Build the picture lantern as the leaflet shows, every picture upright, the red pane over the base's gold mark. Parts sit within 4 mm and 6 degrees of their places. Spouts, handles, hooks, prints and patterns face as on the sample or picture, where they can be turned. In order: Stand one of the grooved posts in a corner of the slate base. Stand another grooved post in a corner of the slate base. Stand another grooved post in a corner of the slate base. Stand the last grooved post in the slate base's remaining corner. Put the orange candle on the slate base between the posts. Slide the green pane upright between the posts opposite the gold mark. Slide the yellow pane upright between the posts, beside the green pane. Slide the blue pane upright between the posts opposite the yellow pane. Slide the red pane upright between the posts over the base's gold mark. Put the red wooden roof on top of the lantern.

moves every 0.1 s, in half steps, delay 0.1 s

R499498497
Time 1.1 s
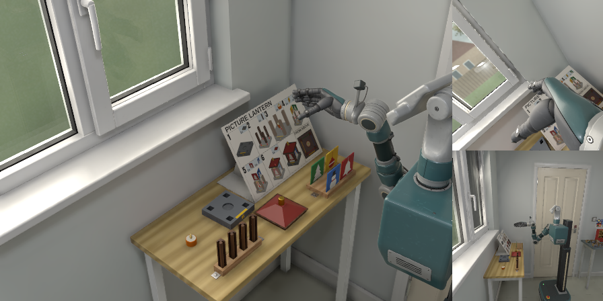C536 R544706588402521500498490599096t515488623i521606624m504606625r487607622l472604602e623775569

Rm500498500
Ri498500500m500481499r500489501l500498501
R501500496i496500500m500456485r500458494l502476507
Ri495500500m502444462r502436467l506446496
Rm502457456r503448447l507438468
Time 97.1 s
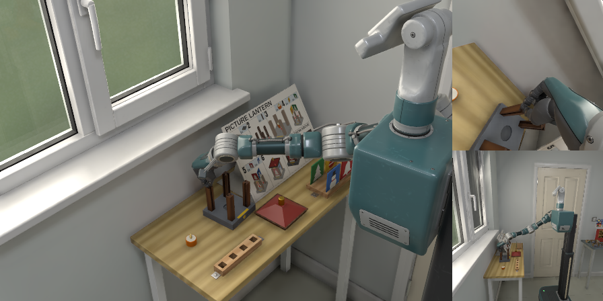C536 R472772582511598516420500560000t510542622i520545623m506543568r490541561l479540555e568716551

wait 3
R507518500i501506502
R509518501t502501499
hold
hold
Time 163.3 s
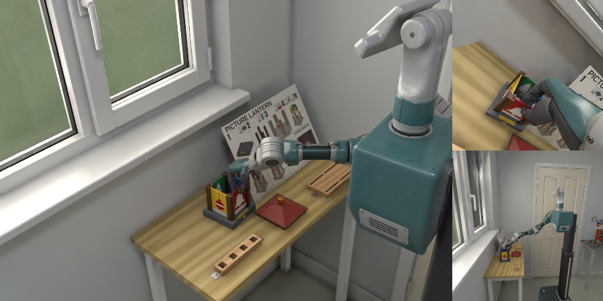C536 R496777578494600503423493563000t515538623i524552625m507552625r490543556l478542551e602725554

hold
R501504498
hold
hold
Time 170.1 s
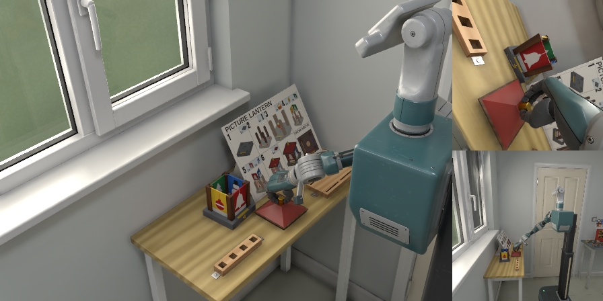C536 R532791580512594532406501533013t515532624i524560625m506559625r490540563l479539557e627718556

Ri498491497
R499494497r500500497l500500498
R499478497l500500498
R501458498
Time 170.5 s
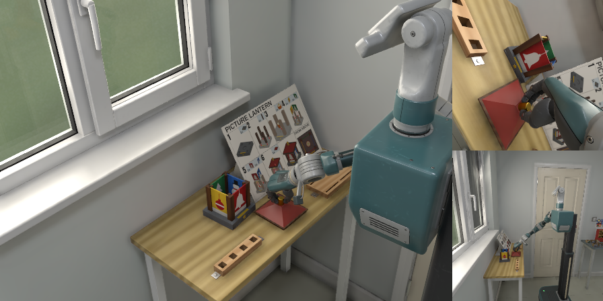C536 R531791580512594532406501533013t515532624i524560625m506559625r490540560l479540554e627718556

R501430498r500501498l500501498
R499408497
R498394496
R496392495r499501498l500501499
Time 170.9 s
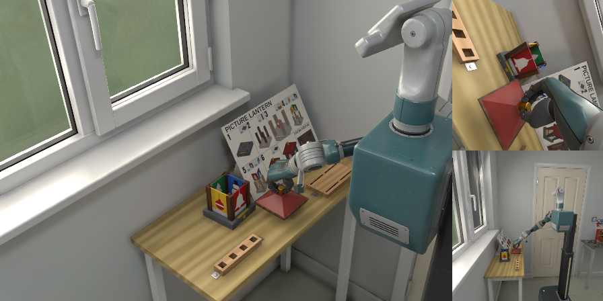C536 R532778580512594532406501533013t515532624i524560625m506559625r490541558l479540552e630713560

R488398492e497462527
R476410489
R445444485500498500500r500502499
R414480481500496500500
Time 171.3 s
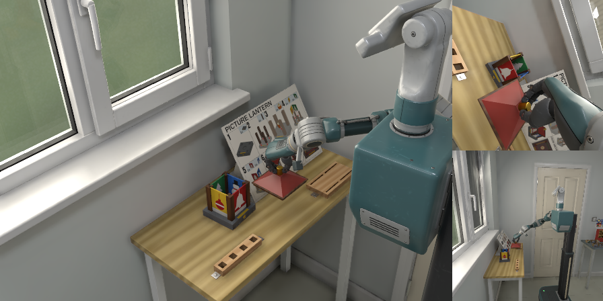C536 R528755579512594532406501533013t515532624i524560625m506559625r490541556l478541551e625707565

R399498485500496500500
R398498494500496500500
R401498508500496500500
R404498517502496501500
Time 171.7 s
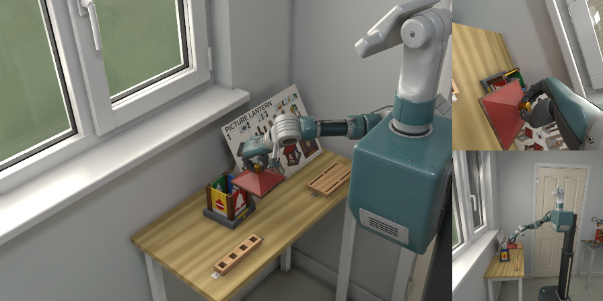C536 R507755577511594532405501530013t515532624i524560625m506559625r490543556l478541551e605713564

R410498526502496501500
R422498529502496501500
R449510521
R479524510
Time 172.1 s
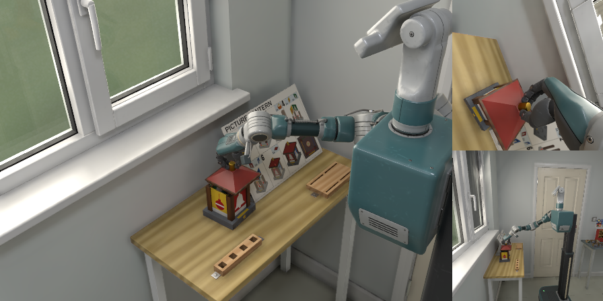C536 R489755583511594533404501528013t515532624i524560625m506559625r490543556l478541551e589713562

R497520501
hold
hold
hold
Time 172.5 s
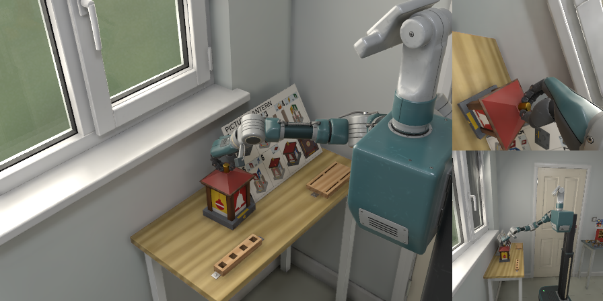C536 R488758584510594533404501528013t515532624i524560625m506559625r490543556l478541551e589714561

hold
R502504497499496502500
R504508498498492503500
R504512498498494503500
R502514497e506500502
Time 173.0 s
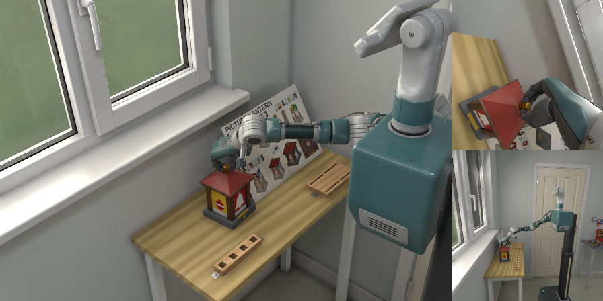C536 R488759584508594532403500525013t515532624i524560625m506559625r490543556l478541551e590714561

R501516496
R499514497
R501510496
hold
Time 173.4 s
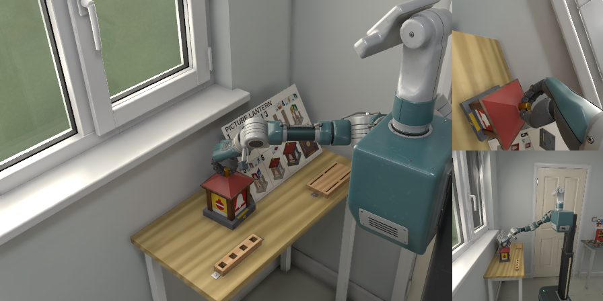C536 R488763584507594532403500524013t515532624i524560625m506559625r490543556l478541551e591715561

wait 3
Rt500508498i499495499m500496498
Rt501500500i500499500m500499500
Rt500499500i500501500m500501500
Rt500499500i500502500m500502500
Rt500498500i500503500m500503500
R499500497t500498500i500503500m500503500
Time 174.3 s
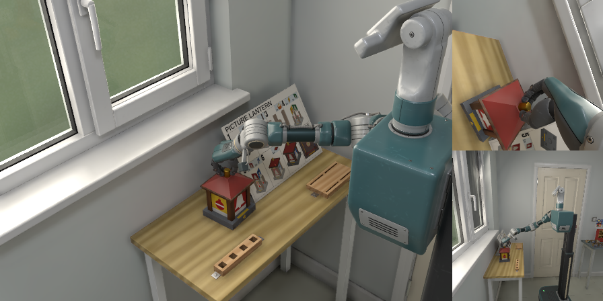C536 R488763584507594532403500524018t515529624i524563626m506562626r490543556l478541551e591715561

Rt500492500i500509500m500510500r500499504l500499502
Rt500487500i500513500m500514500l501498505
Rt500483500i500517500m500518500r500498507
Rt500482500i500518500m500518500l500499503
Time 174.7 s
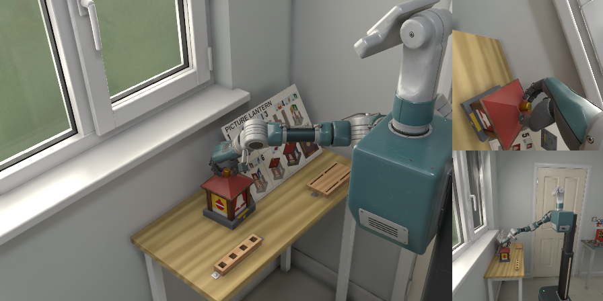C536 R488763584507594532403500524038t515520624i524573626m506573626r490542559l479540554e591715561

Rt500486500i500514500m500514500r500500503l500500502
Rt500492500r500500502l500500502
Rt500497500r500500502l501499502
Rl500500502
